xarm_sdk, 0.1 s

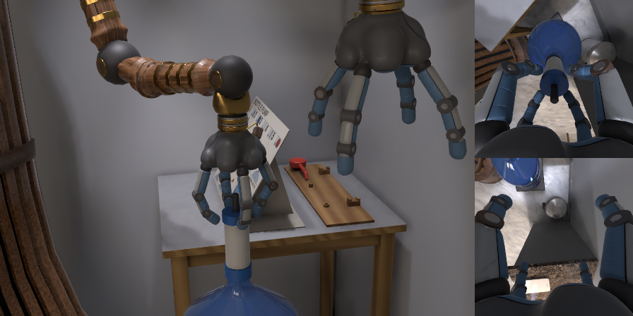R 880 -114 385, 4 8 -100, 95 -31 1, 195, tips 0 -110 179, 109 0 179, 0 109 179, -109 0 179. L 586 37 155, 0 0 -100, 79 61 -1, 68, tips 0 44 179, 43 0 179, 0 -43 179, -43 0 179. Base. Camera 946 -871 605, -34 88 -32, 94 35 -3
right.set_servo_cartesian([880.2, -113.8, 384.5, 179.4, -5.1, 72.1])
right.set_gripper_position(850)
right.move_thumb(0.0, -109.6, 178.9)
right.move_index(109.4, 0.0, 179.0)
right.move_middle(0.0, 109.4, 179.0)
right.move_ring(-109.4, 0.0, 179.0)
left.set_servo_cartesian([586.4, 37.1, 155.5, -179.7, 0.1, 127.6])
left.set_gripper_position(295)
left.move_thumb(0.0, 44.3, 178.6)
left.move_index(43.2, 0.4, 178.8)
left.move_middle(0.1, -43.2, 178.7)
left.move_ring(-43.2, 0.2, 178.6)
base.move(0.0, 0.0, 0.0)

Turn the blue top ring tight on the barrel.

right.set_servo_cartesian([880.3, -113.7, 384.5, 179.4, -5.1, 72.1])
left.set_servo_cartesian([586.2, 37.7, 155.7, -179.6, 0.0, 151.1])
left.move_thumb(0.0, 44.4, 178.0)
left.move_index(43.4, 0.3, 178.7)
left.move_middle(0.1, -43.0, 178.6)
left.move_ring(-42.8, 0.2, 178.6)
base.move(0.0, 0.1, 0.0)
